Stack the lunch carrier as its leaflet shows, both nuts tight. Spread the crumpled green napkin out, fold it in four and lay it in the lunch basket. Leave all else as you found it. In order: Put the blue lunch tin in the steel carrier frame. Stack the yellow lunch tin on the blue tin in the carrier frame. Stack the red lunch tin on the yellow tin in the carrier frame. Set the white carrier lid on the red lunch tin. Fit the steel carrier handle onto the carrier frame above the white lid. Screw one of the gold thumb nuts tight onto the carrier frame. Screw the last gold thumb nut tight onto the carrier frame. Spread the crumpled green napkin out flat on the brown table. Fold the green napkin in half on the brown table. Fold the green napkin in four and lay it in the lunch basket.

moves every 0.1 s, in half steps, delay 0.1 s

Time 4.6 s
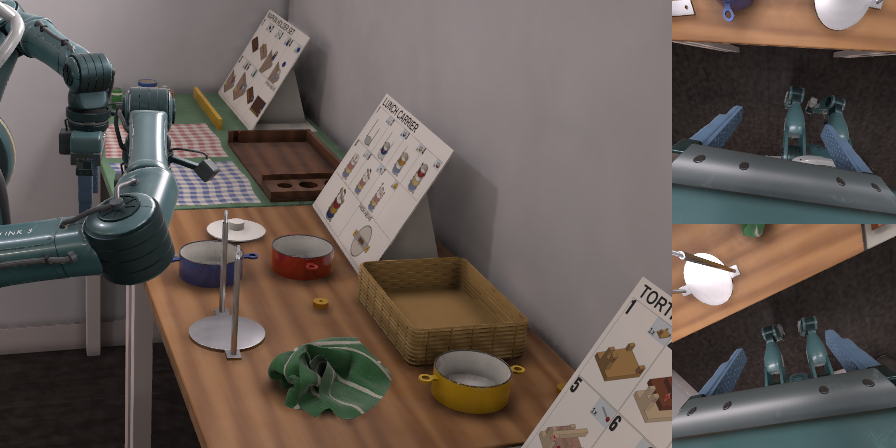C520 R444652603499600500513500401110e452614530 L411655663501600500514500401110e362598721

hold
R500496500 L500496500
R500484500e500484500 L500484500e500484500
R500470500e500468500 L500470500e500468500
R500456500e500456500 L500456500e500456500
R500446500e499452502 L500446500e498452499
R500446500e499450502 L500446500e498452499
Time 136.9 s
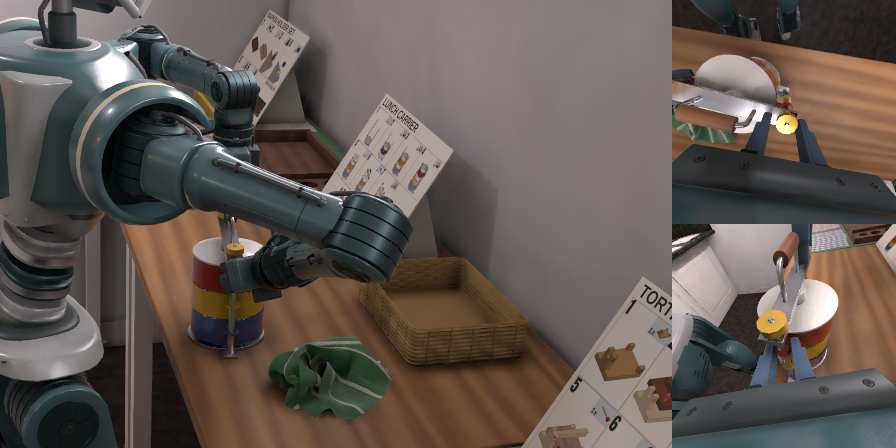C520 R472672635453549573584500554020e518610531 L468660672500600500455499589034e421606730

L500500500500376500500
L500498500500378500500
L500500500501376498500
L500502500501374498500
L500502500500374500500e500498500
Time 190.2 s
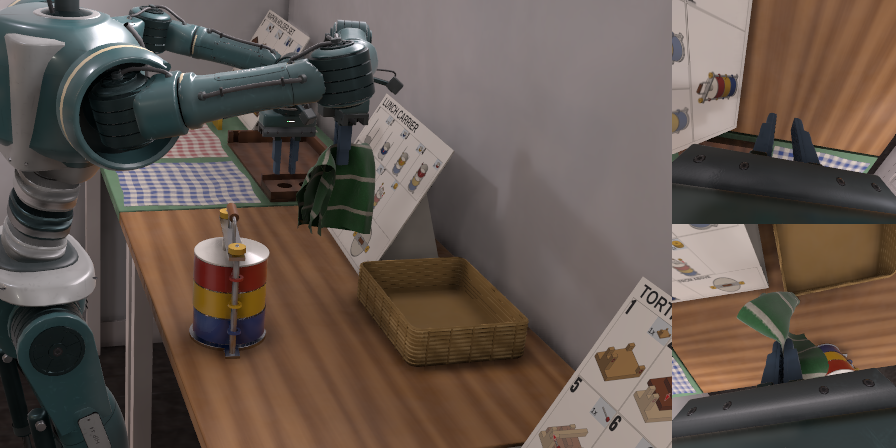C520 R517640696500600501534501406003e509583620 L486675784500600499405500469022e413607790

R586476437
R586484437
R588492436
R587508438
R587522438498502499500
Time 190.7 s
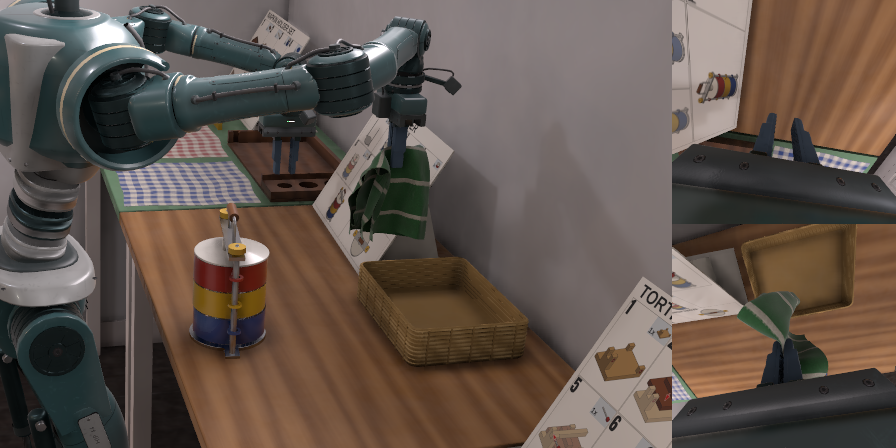C520 R540636680499600501533501406003e509585610 L486675784500600499405500469022e413607790

R583536440
R579544443
R571542449
R559538455
R546530468
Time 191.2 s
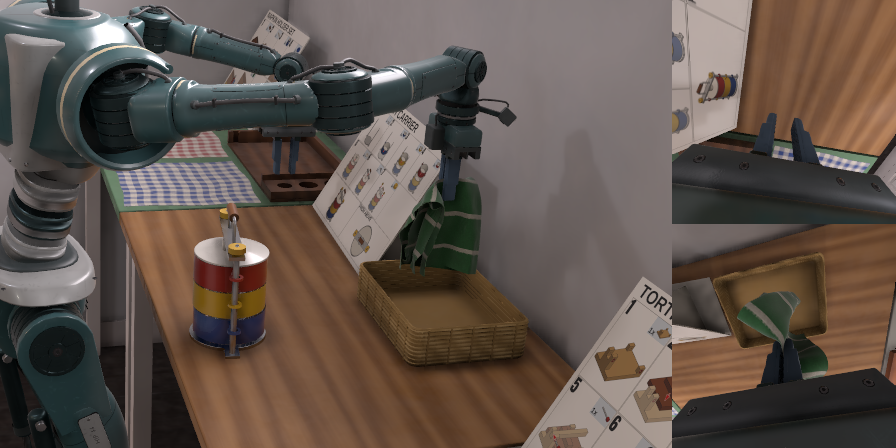C520 R560645665499600500532501405003e510592609 L486675784500600500405500469022e413607790

R531520480
R517510490
hold
R500500500
hold
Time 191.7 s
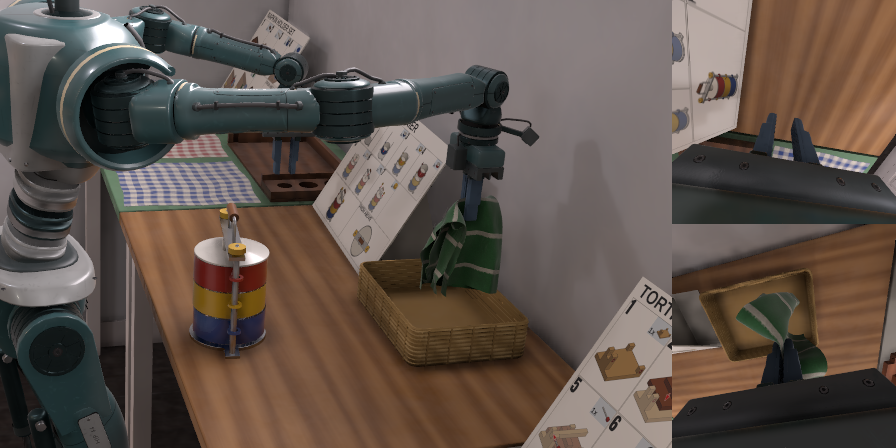C520 R566649661500600500532500405003e510593610 L486675784500600500405500469022e413607790

hold
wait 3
R501504498
R501522491
R503542485
R503556481500502500500e501516488
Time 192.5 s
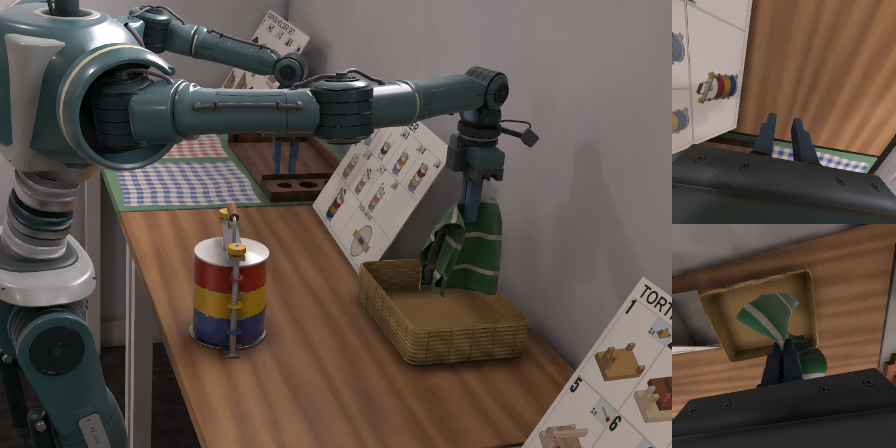C520 R566652660500600500532500405003e510595609 L486675784500600499405500469022e413607790

R506556480
R505558482
R503560485
R502564494
R499564504
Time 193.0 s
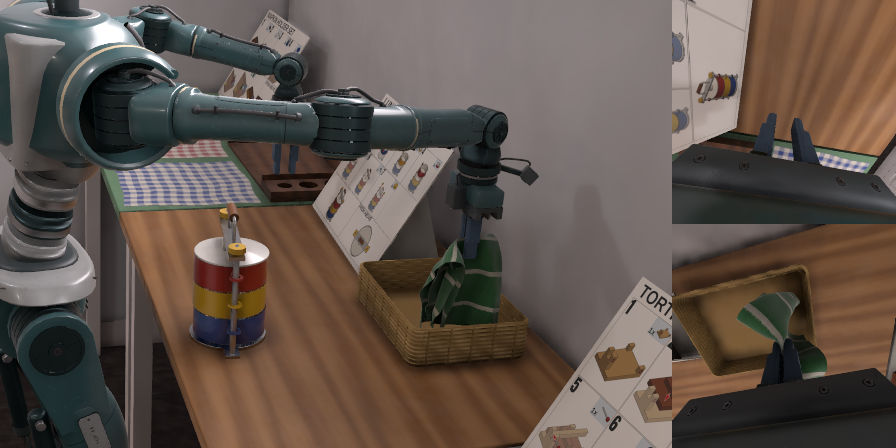C520 R567667656500600500531500405003e510601607 L486675784500600499405500469022e413607790

R493562522
R488558535
R484552545
R484548549
R483544551
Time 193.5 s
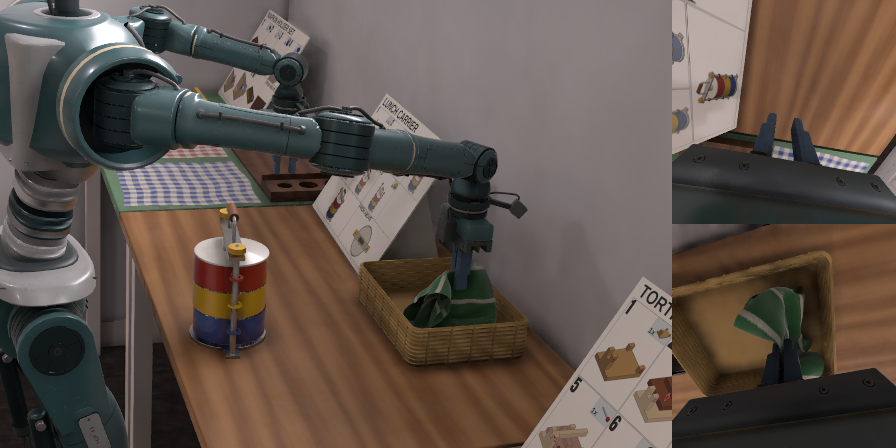C520 R564682663500600500532500405003e511608614 L486675784500600500405500469022e413607790

R483544554
R483544554
R484544552
R484540549
R485536548
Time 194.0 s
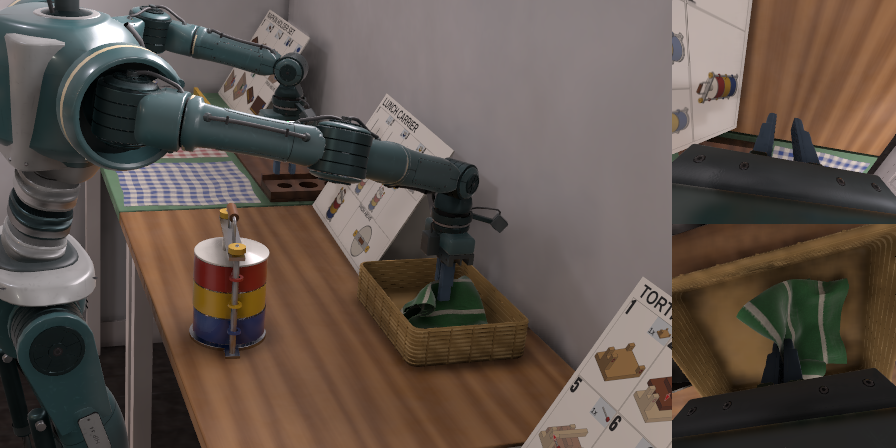C520 R560694677500600500531500405003e510615626 L486675784500600500405500469022e413607790

R485530543
R486526539
R488522535
R490520532500500500523
R494512520
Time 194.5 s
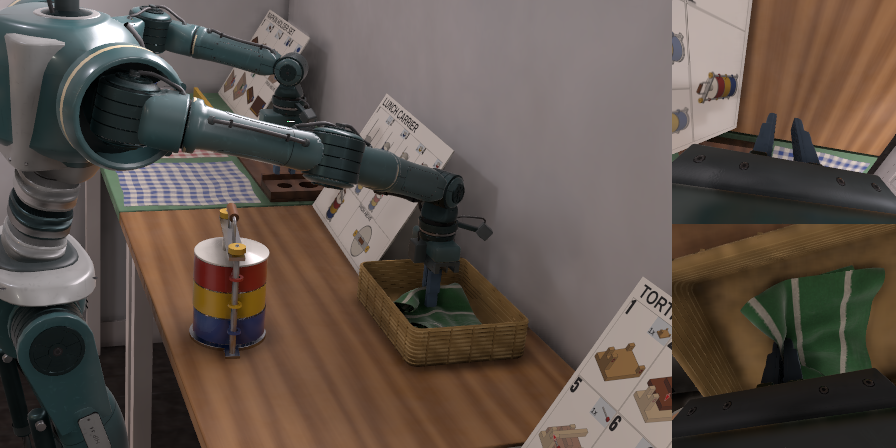C520 R556701687500600500531500405003e508619636 L486675784500600500405500469022e413607790

hold
hold
R500500500
hold
hold
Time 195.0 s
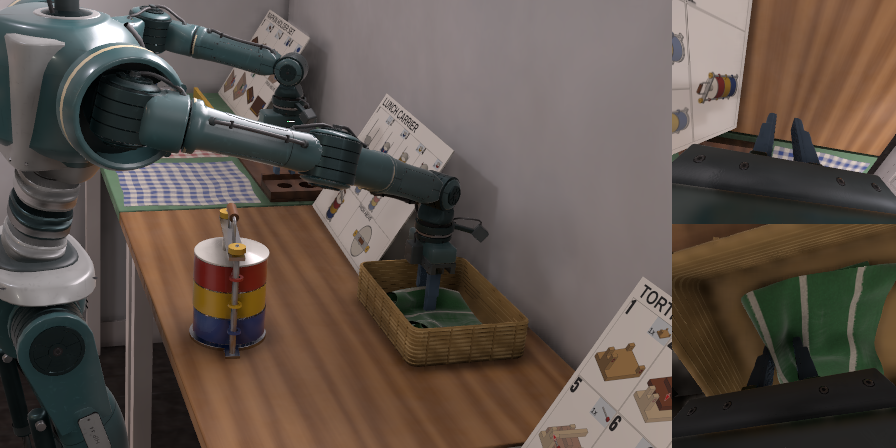C520 R556702689500600500531500405026e508620637 L486675784500600500405500469022e413607790

hold
hold
R496498514
R491496528
R489490534
R491480528
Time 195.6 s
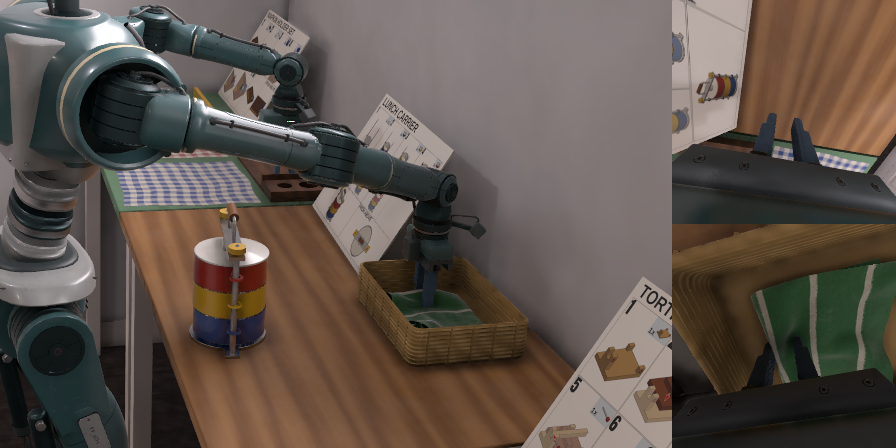C520 R554701693500600500532500405026e507620641 L486675784500600499405500469022e413607790

R494454516
R498428506
R503402499
R500392500
R500390500e509434482
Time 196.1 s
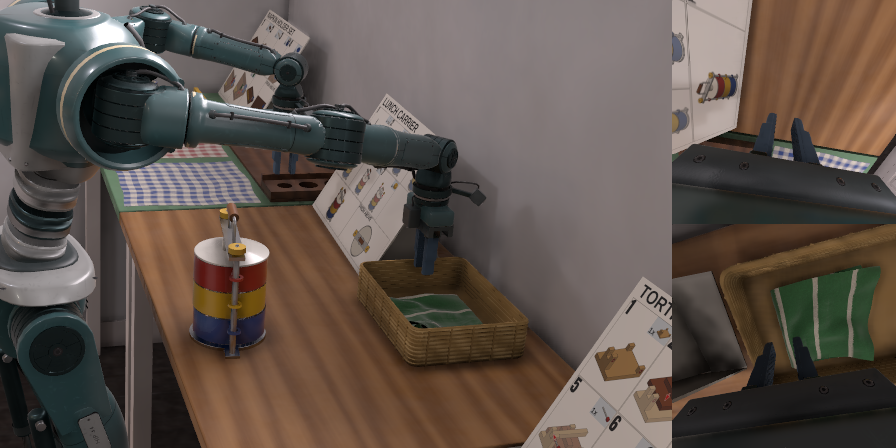C520 R554681695500600500531500405026e509609637 L486675784500600499405500469022e413607790

R498400499
R498422499
R498448499
R500474500
R502490501
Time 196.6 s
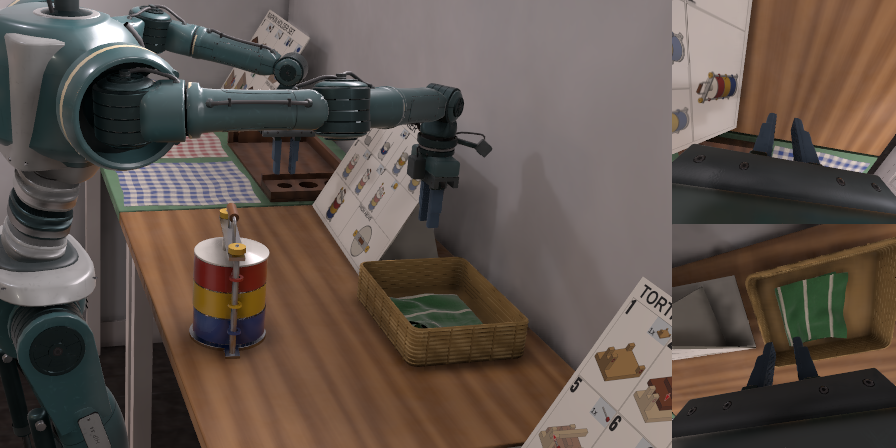C520 R554664695500600500531500405026e510599634 L486675784500600499405500469022e413607790

hold
hold
hold
hold
R500514478500500500474
R498530456
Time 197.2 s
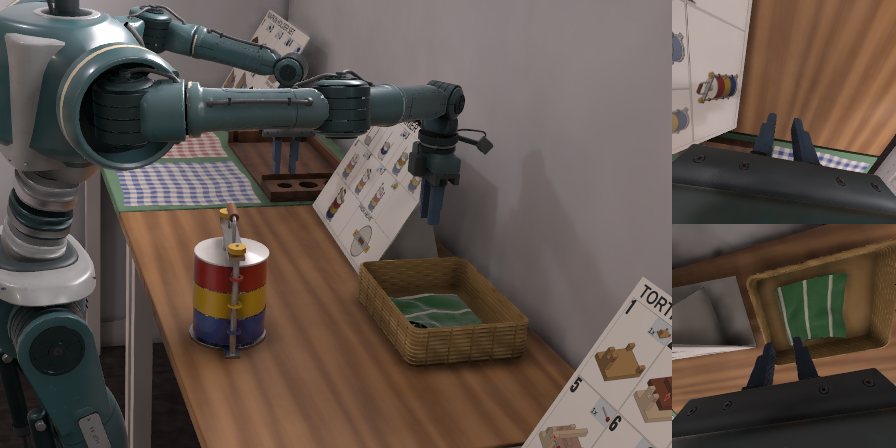C520 R554664694500600500532500405024e510599633 L486675784500600499405500469022e413607790

R498546431
R499552420
R499558412
R496560416
R495560425
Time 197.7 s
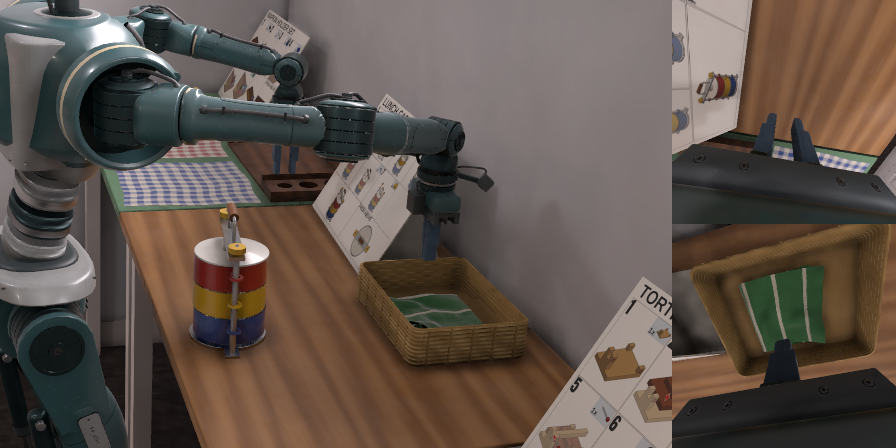C520 R553678674500600500531500405000e511604614 L486675784500600499405500469022e413607790

R496562435
R496562456
R494566469
R493558481
R496548485
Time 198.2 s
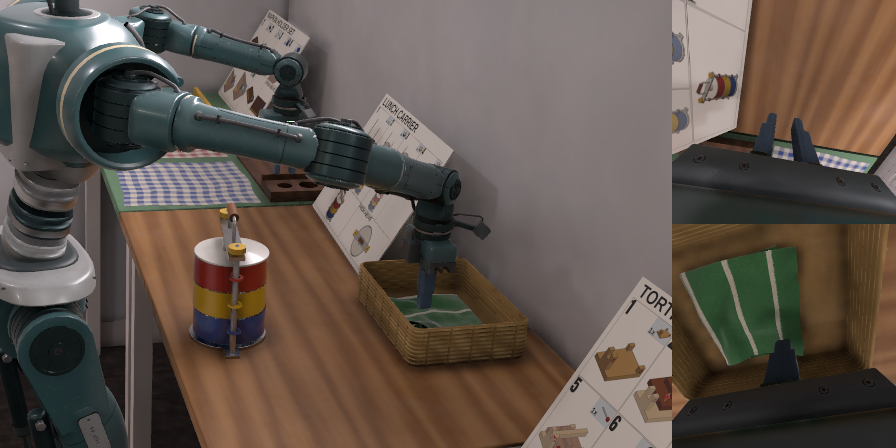C520 R551694663500600500531500405000e510611607 L486675784500600499405500469022e413607790

R497536491
R497532491
R496528492
R496526492
R497516493
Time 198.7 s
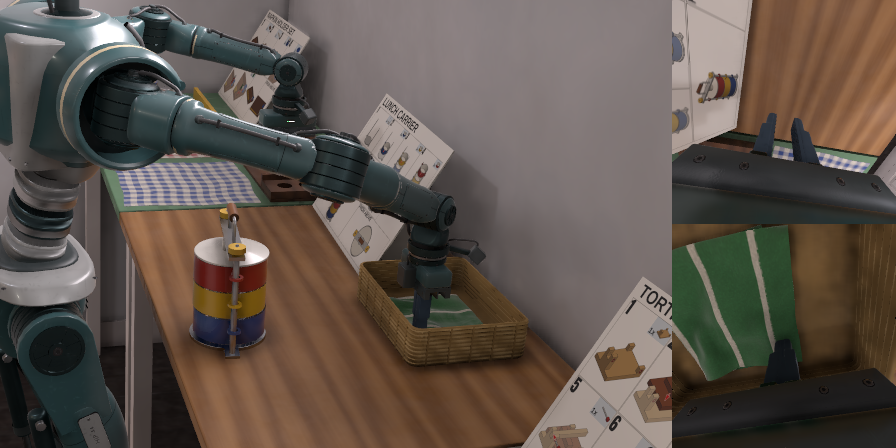C520 R550703660500600500532500405000e509615606 L486675784500600499405500469022e413607790

R499506497
hold
hold
R498478499
R500450500499500502540e502470489
R503422502500500500540e501454484
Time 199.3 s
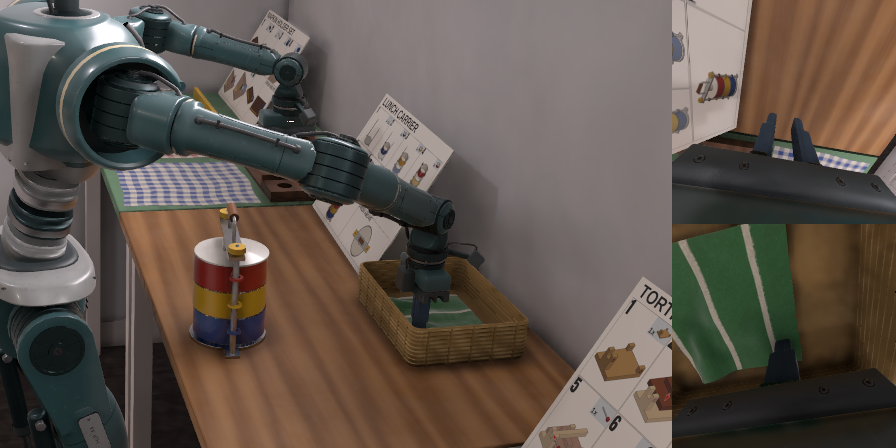C520 R550700660500600500531500405000e509612605 L486675784500600499405500469022e413607790

R502412504500500500540
R507400512500502500540
R511400519500500500540
R516398523500500500540
R516402523499500502536
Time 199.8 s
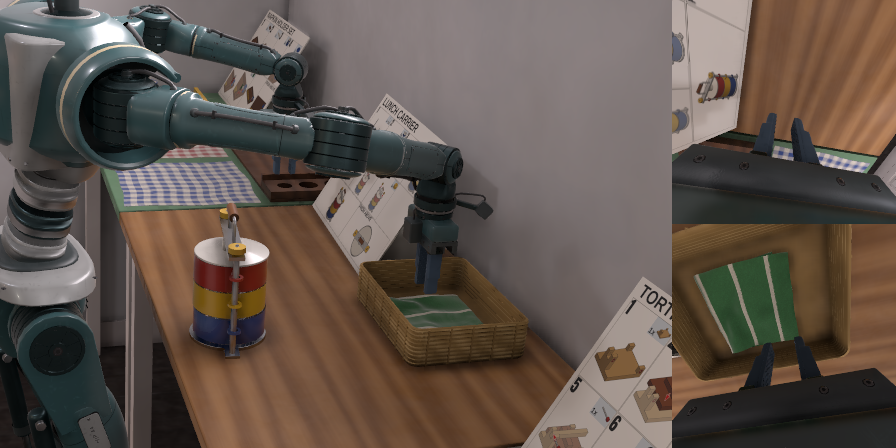C520 R552676663500600500531500405039e509601604 L486675784500600499405500469022e413607790

R510424517
R508448513
R504476505500500500500
R502490504
hold
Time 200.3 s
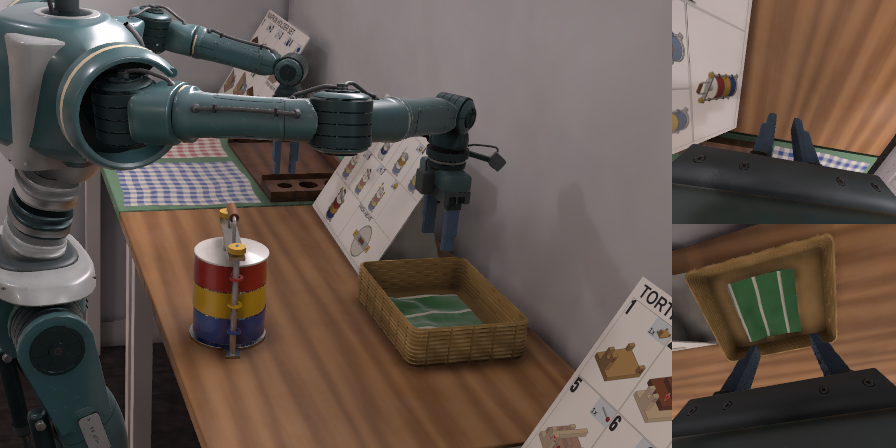C520 R555661666500600500531500405070e510597606 L486675784500600499405500469022e413607790

hold
hold
hold
hold
hold
